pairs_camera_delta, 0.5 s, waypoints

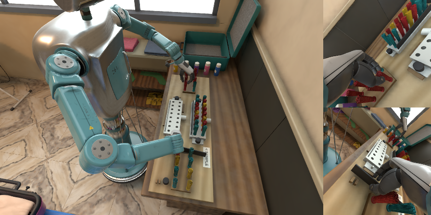R 62 192 865, 1 67 74, 27 -72 64, 23, tips 15 29 125, 21 67 126, 4 66 125. L 159 -173 1118, 1 67 75, -93 -26 25, 20, tips 16 -29 125, 21 -64 125, 4 -64 125. Base. Camera 1628, -1 -67 -74

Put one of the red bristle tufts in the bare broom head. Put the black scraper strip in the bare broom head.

R: position x=+0 y=+2 z=+2 rotation rx=-0.1 ry=+0.1 rz=-0.1 grip=-21 thumb thumb_x=+0 thumb_y=+10 thumb_z=+0 index index_x=+0 index_y=-13 index_z=+0 middle middle_x=+0 middle_y=-12 middle_z=+0 | L: position x=+0 y=+2 z=+3 grip=-20 thumb thumb_x=+1 thumb_y=-14 thumb_z=-3 index index_x=+0 index_y=+9 index_z=-2 middle middle_x=+0 middle_y=+6 middle_z=-1
